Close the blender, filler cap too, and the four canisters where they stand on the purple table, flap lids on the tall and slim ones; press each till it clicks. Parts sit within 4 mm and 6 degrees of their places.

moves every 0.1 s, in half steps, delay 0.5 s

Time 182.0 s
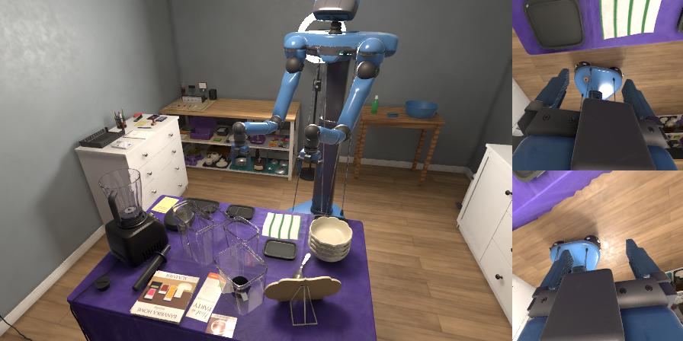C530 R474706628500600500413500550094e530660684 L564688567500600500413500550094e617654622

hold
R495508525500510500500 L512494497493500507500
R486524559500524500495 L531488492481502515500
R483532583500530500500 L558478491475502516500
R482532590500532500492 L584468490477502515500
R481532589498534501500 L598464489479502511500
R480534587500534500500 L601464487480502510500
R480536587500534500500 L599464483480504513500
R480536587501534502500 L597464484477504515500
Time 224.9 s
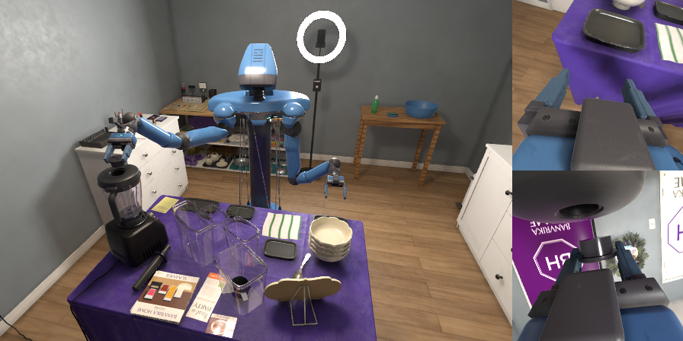C530 R359628501498539408600500497060e396655607 L610741589487548413401500515094e562759674

hold
E500499
E491486
E475458
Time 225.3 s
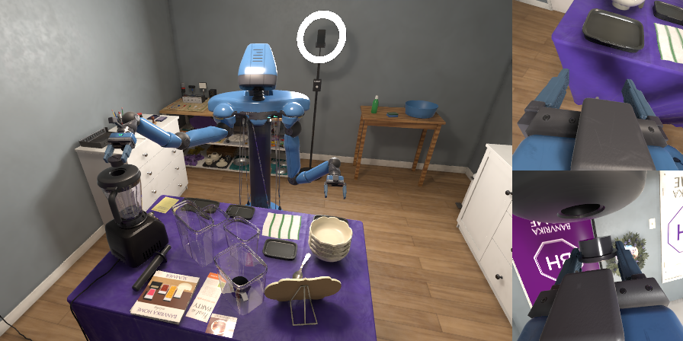C530 R359628501498539408600500498060e396655607 L610741589487548413401500514094e562759674

E456426
E443405
E442403
E453422
hold
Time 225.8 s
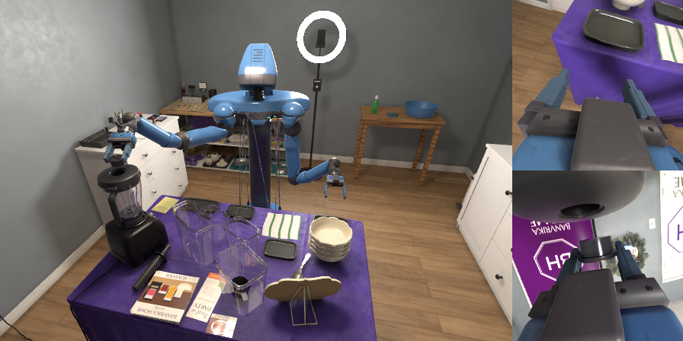C530 R359628501498539408600500498060e396655607 L610741589487548413401500514094e562759674

hold
hold
hold
hold
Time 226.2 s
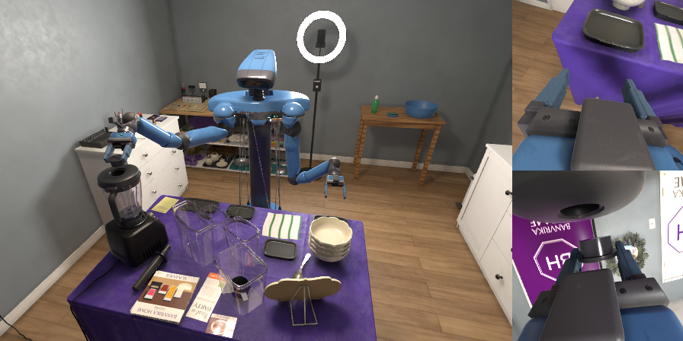C530 R359628501498539408600500498060e396655607 L610741589487548413401500514094e562759674

hold
hold
R494512502
R491526504
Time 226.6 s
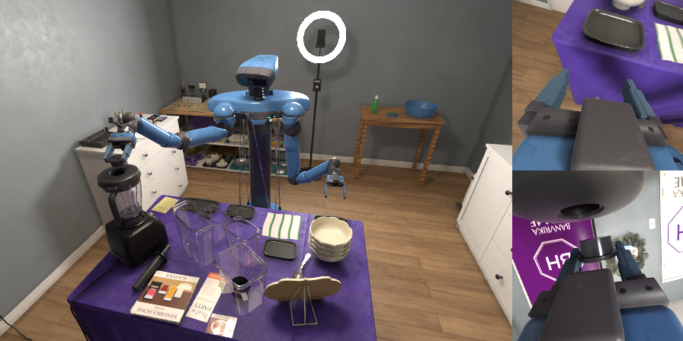C530 R359628501498539408600500498060e396655607 L610741589487548413401500514094e562759674

R486534504
R488532503
R492528501
R498522501
R501522502
R501518502500500500514
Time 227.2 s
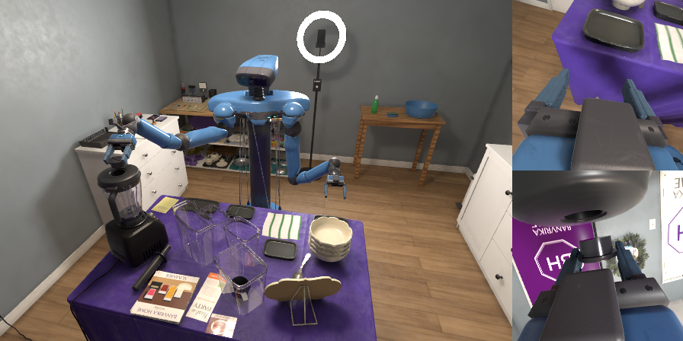C530 R357633502498539408600500497060e395659607 L610741589487548413401500514094e562759674

R500512500
hold
hold
hold
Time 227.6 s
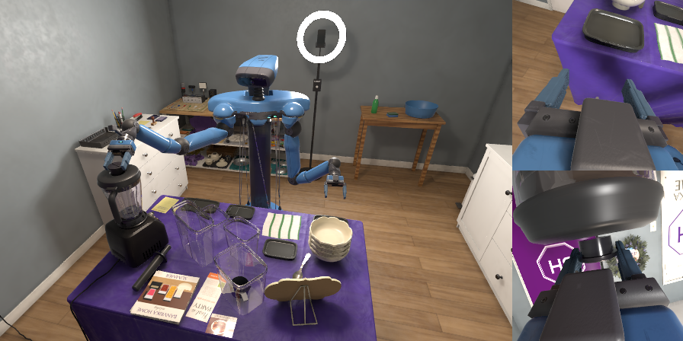C530 R356639502498539408600500497060e394665607 L610741589487548413401500514094e562759674

hold
hold
hold
hold
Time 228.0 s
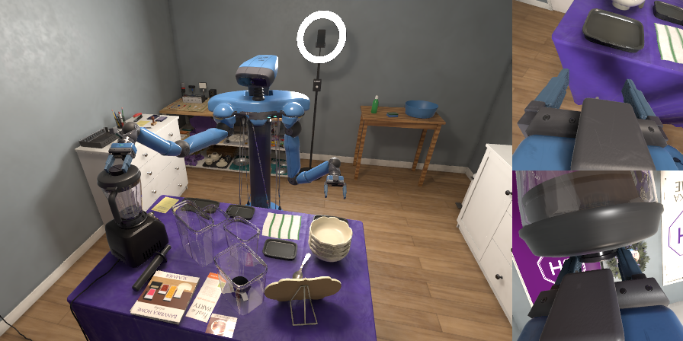C530 R356640502498539408600500498074e394667607 L610741589487548413401500514094e562759674

hold
R498498501
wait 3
R501476513
R502456521500500500460
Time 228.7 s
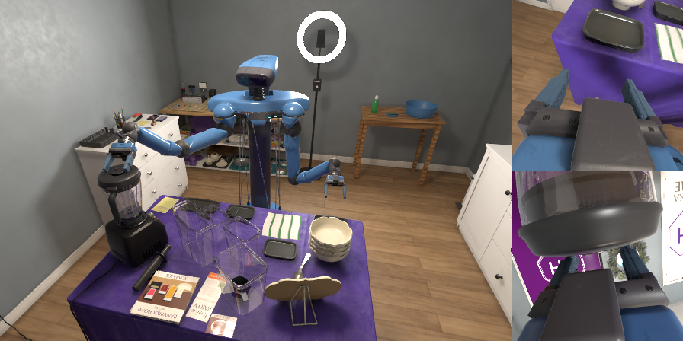C530 R356640502498539408600500498074e394666607 L610741589487548413401500514094e562759674

R502466516500500500460
R500490506500500500460
hold
R499502498500500500460
R500500500500500500472
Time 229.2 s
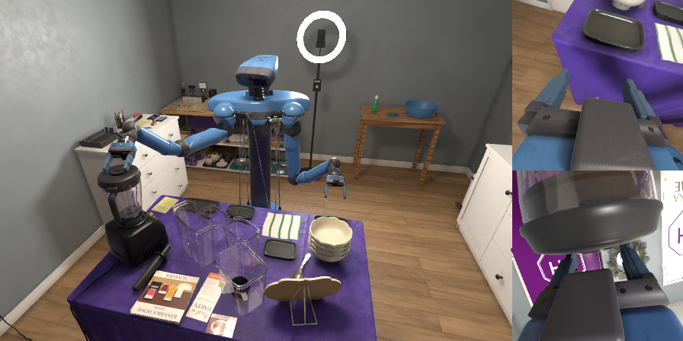C530 R356635504498539408600500498074e393664608 L610741589487548413401500514094e562759674

hold
hold
R500502500
R499512498
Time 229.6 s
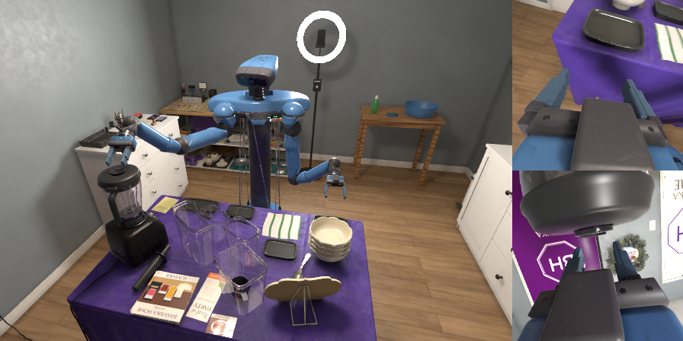C530 R356634505498539408600500498037e393663608 L610741589487548413401500514094e562759674

R500524500
R500528500
R500526500
R500524500
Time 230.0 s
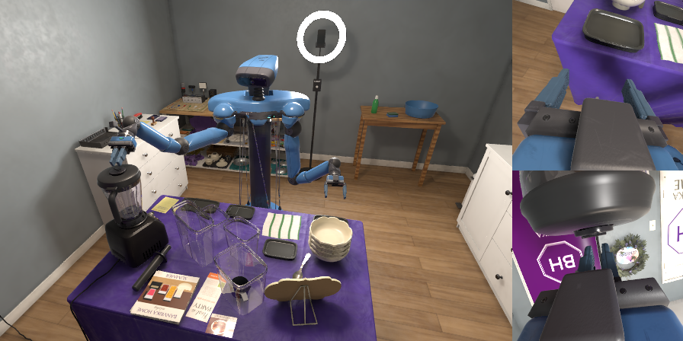C530 R356634505498539408600500498016e393663608 L610741589487548413401500514094e562759674

R497518497
R495498493
R495478493
R498472496
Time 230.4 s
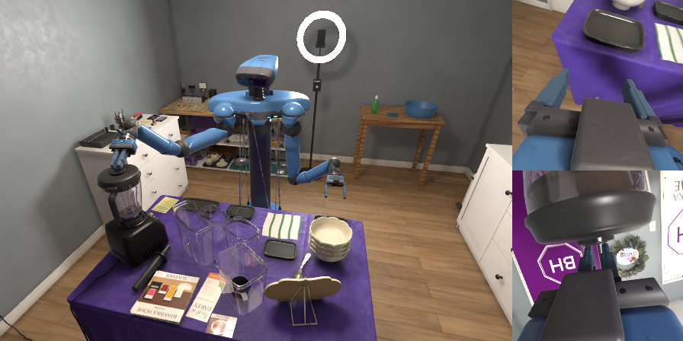C530 R356637505497538407600501497016e393669608 L610741589487548413401500514094e562759674

hold
hold
hold
hold
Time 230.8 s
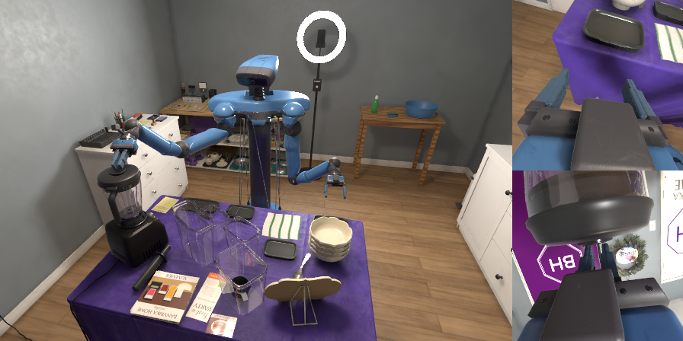C530 R356637505498538408600500498016e393665608 L610741589487548413401500514094e562759674

hold
hold
R498500501
hold
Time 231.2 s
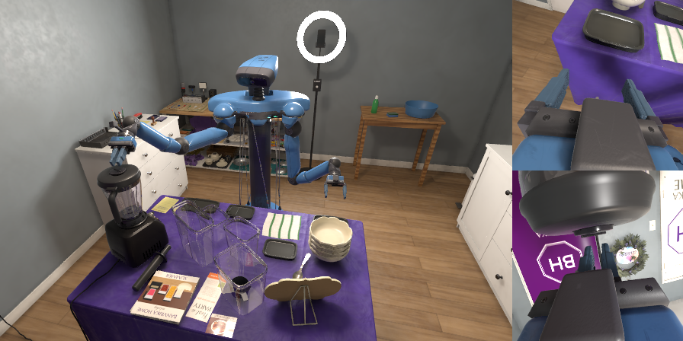C530 R356634505498539408600500498016e393663608 L610741589487548413401500514094e562759674

hold
hold
R501494502 L500496500
R503484501e502486499 L500484500e500484500
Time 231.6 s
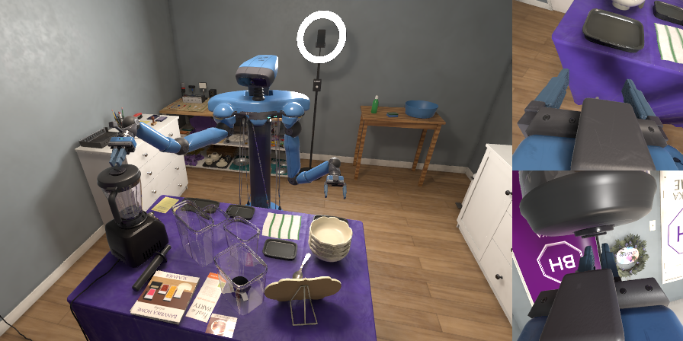C530 R356634505498539408600500498016e393663608 L610741589487548413401500514094e562759674

R500468500e502470499 L500468500e498468501
R500456500e502456499 L501456502e500458500
R501448502e500448500 L501448502e506458498
R501448502e500450500 L500450500e505458496
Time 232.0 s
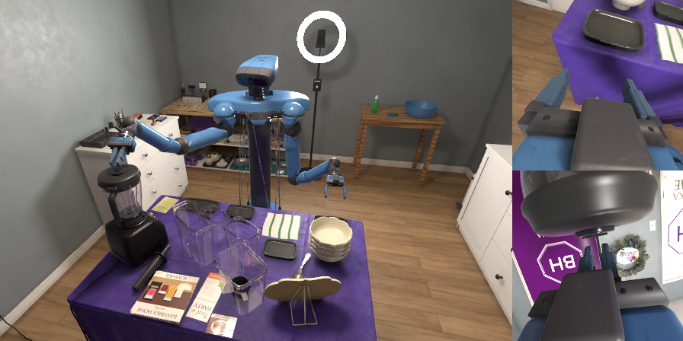C530 R355634505498539408600500498016e393663608 L610740589487548413401500514094e562759674

R500458500e500458500 L500458500e500460500
R500462500e500460500 L500460500e498460501
R500458500e500458500 L500458500e500460500
R500458500e500460500 L500460500e500460500
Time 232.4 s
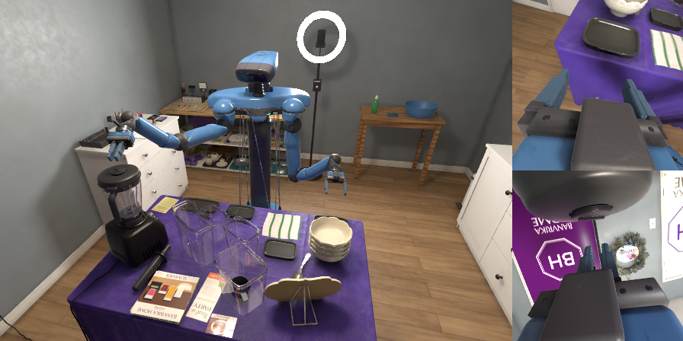C530 R356625505498539408600500498016e393654608 L610731589487548413401500514094e563751674

R500462500e500464500 L500462500e496460502
R500472500e499474498 L500472500e492460506
R500486500 L498486501e492474506
hold
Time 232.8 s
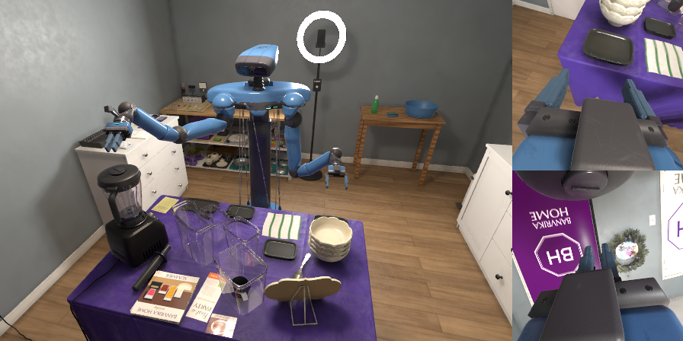C530 R356614505498539408600500498016e393644608 L610720589487548413401500514094e563742673

hold
R500496500 L502498499
hold
R502496504 L500498500500500500493
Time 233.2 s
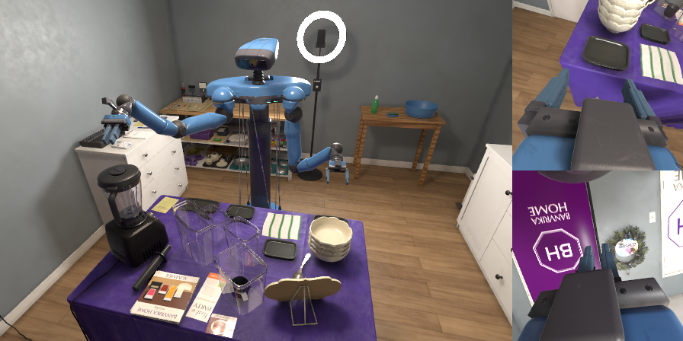C530 R356609505498539408600500498016e393638608 L610716589487548413401500515094e562734674

R505496517501496513500 L490502482502494510500
R512496534503488527500 L479508459504486524482
R518498549503482538500 L466514440507480536500
R525500559504476546500 L456518427510476546471
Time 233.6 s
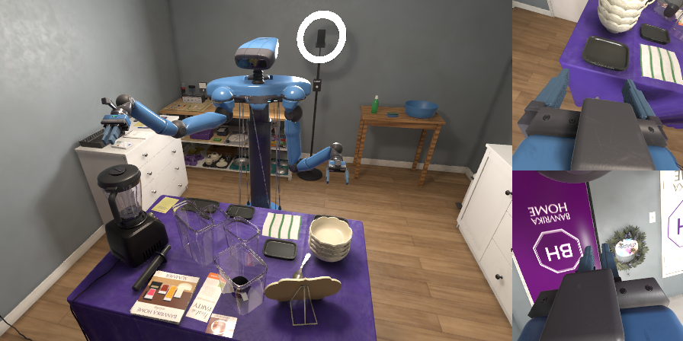C530 R356609504498539408600500498016e393638608 L610716589487548413401500514094e562734674

R530506566505472554500 L450520417510472550500
R531512569505472559500 L448522411511470552488
R529522570503470559500 L446524408510470554500
R529532568503470559500 L446522408511470556488
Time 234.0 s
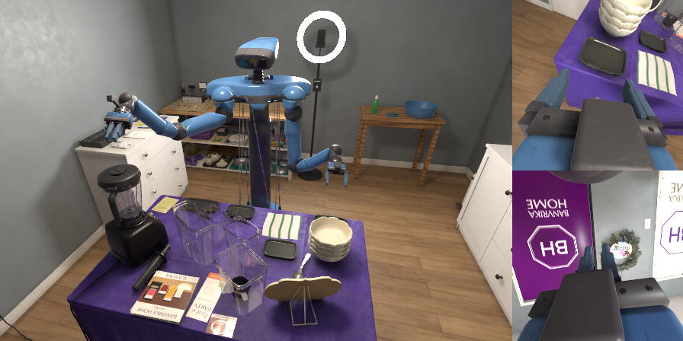C530 R359609513498540408597522507016e392644609 L604718579487549414402479503071e562734673

R528548566502470558500 L445522410511470556500
R527562565502468558500 L446522408510470554488
R524576563501468558500 L446522408510470554500
R524588562501468558500 L446522408512470554490
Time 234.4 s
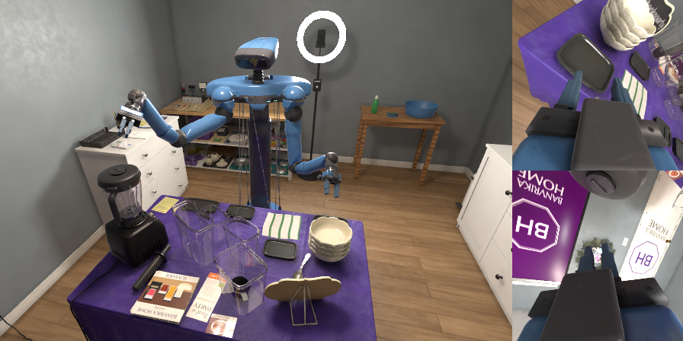C530 R365612528499541409575561527016e390656611 L593723559486551415420443479046e563733668

R524598562501468558500 L448520411511470552500
R524602562501468558500 L450518417510472550500
R524604562501468558500 L469512446506482534500
R524602562500466556500 L490504480
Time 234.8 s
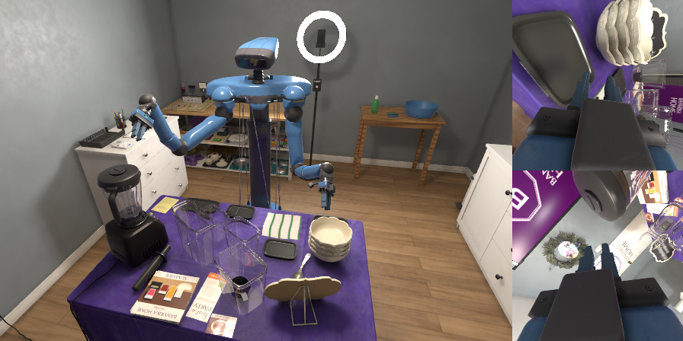C530 R370624541501541409540583538016e390674617 L583728541484551416452422461029e564731657

R524602563500466556500
R524602563501468558500
R524604562501468558500
R523604560500468556500
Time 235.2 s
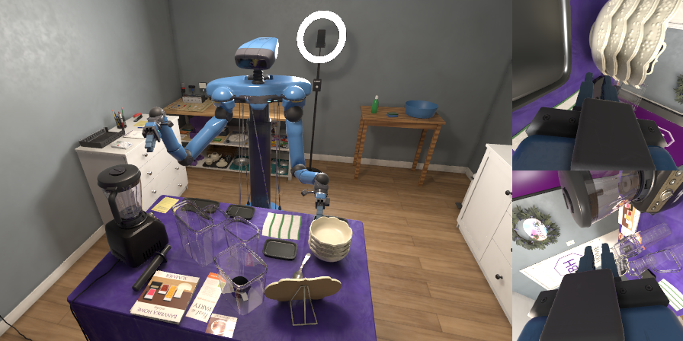C530 R375649556504542409484590541016e394696629 L573732524483552416489414449018e564728646

R523602560500468556500
R523600560500470556500
R523596560499470555500
R522594558498470553500
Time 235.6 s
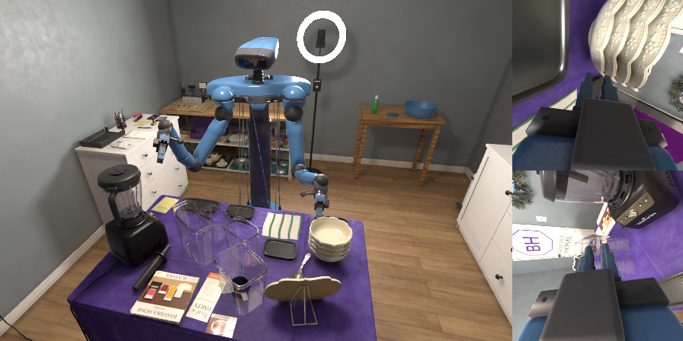C530 R380669568506544410444576533016e404714644 L573732524483551416489414450018e564728646

R518590553499472550500
R518584549500474548500
R516574543501478543500
R514562538500480537500
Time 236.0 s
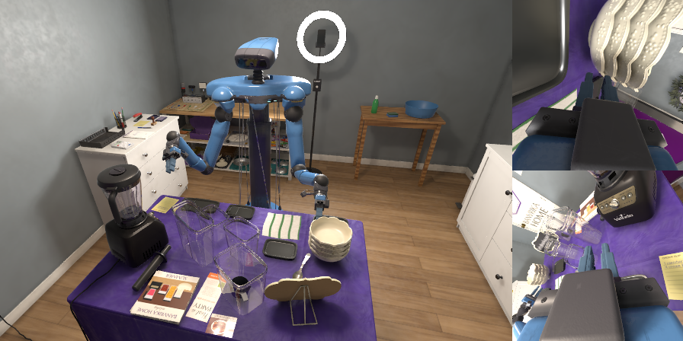C530 R385694583508546412409540513016e420728661 L573732524483551416489414450018e564728646

R508538525499488524500
R502514510
hold
R499500498
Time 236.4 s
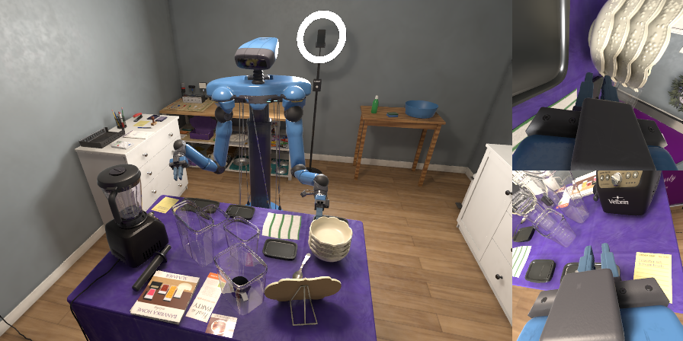C530 R388710592508548413401510496016e436733674 L573732524483551416489414450018e564728646

hold
B498496499
B494489498
B488479498
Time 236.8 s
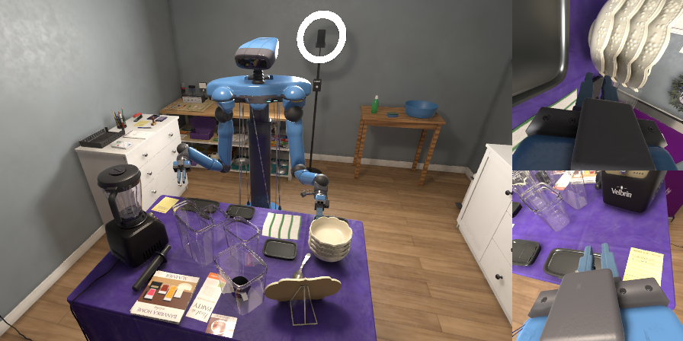C530 R389715596508548413400500491016e441734677 L573732524483551416489414450018e564728646

B484471497
B480465495
B478461494
B477458495
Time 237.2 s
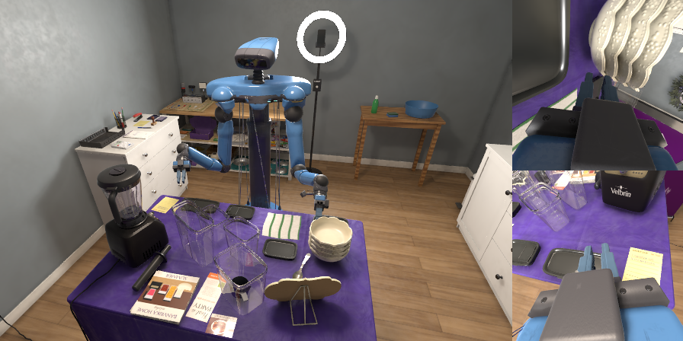C530 R388715596507549413400499491016e439734679 L571733524482552416489414450018e562728647

B477459495
B478462495
B481467495
B485473496
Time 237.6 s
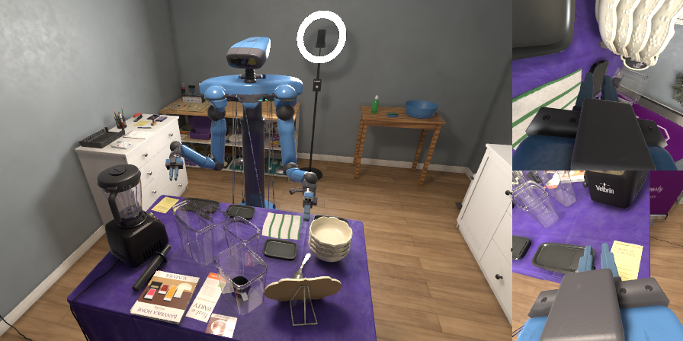C530 R371715607506549413400500493016e424734688 L553732533481551416488414450018e546728655

B490481497
B495490499
hold
hold
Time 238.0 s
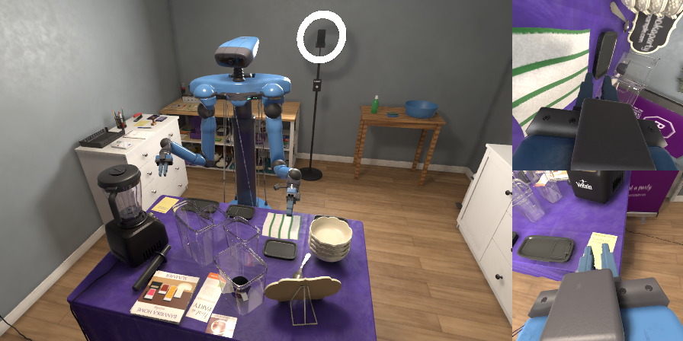C530 R351715621505548413400500494016e407734699 L532731543480551417487414450018e529728664

hold
hold
hold
hold
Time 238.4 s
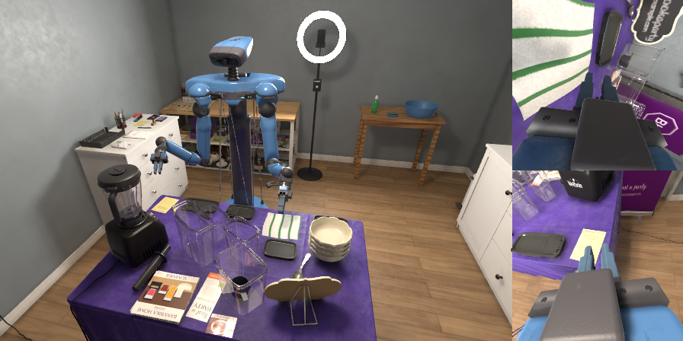C530 R347715623505548413400500495016e402734703 L528732545480551417487414450018e524728667

hold
hold
L503514468
L501526436
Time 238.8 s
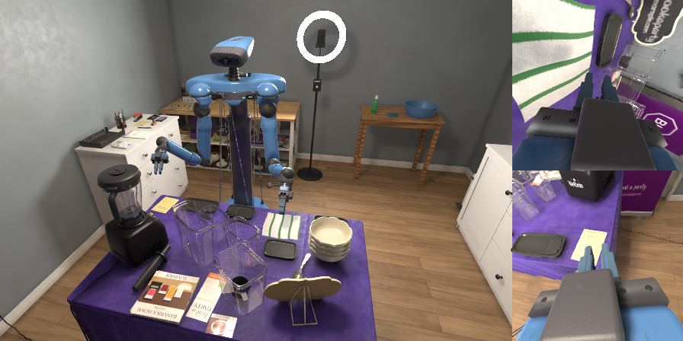C530 R347715623504549413400500495016e402734703 L528732545480551417487414450018e524728667

L502530424
L504532423
L502530424
L501528431
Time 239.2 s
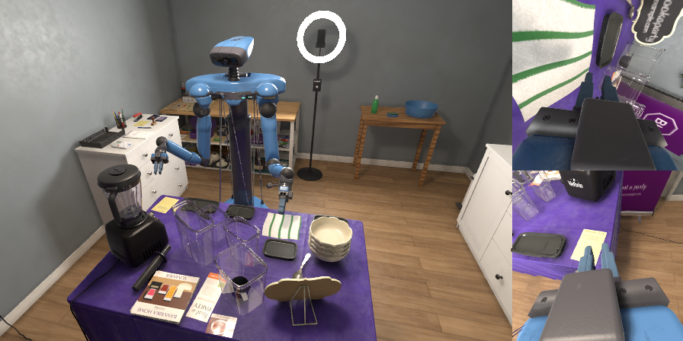C530 R348715623504548413400500495016e402734703 L528733542480551417487414450018e524727665

L501516460
L501504488
hold
hold
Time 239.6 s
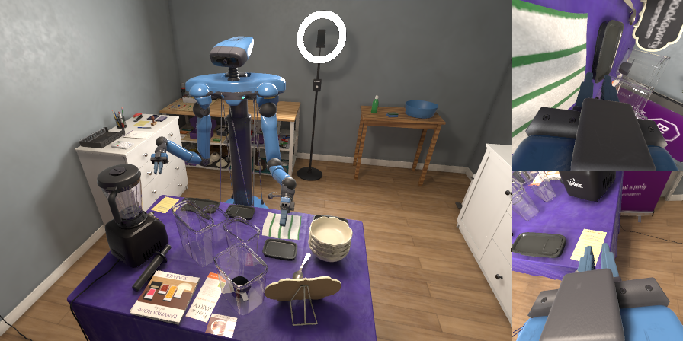C530 R348715623504549413400500495016e402734703 L529741523479551417487414450018e526720652

L497516484
L492530468
L490526465
L492514468
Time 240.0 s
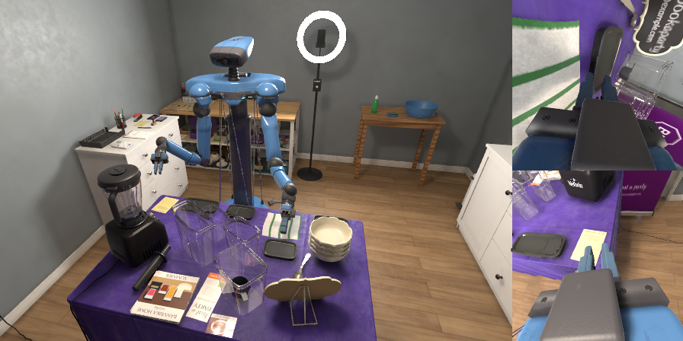C530 R347715623504549413400500495016e402734703 L529742520479551417487414450018e527717647

L494504472
L493500475
L495500485
hold
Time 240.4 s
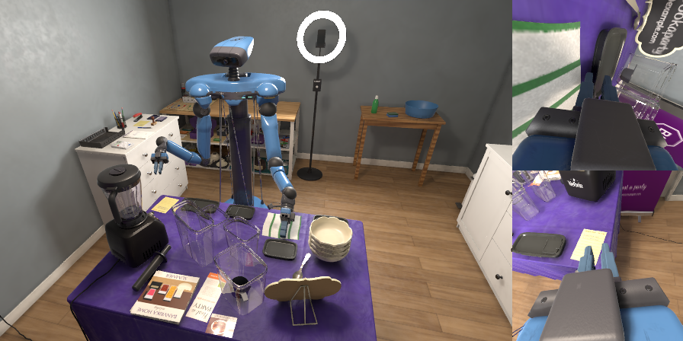C530 R347715623504549413400500495016e402734703 L528747514479551417487414450018e526713642

hold
L501498502500500500482
hold
hold
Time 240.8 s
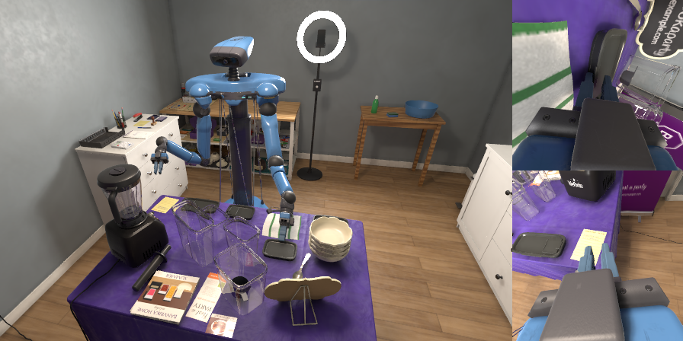C530 R347715623504549413400500495016e402734703 L526748509479551417487414450018e526708636

hold
hold
hold
hold
hold
